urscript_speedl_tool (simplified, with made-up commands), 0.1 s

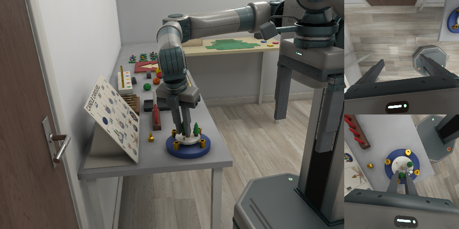R 19 460 858, 11 97 20, 87 0 -49, 20. L 243 281 518, 0 100 0, -22 0 97, 128. Base. Camera 541, -2 42 91, 100 4 0

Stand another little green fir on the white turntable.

right: speedl(in_tool([-0.008, 0.005, 0.014, 0.08, 0.07, 0.02]), a=5)
right: rq_move(255)
left: speedl(in_tool([0.000, 0.000, 0.000, 0.00, 0.00, 0.00]), a=5)
left: rq_move(0)
set_base([0.000, 0.000, 0.00])
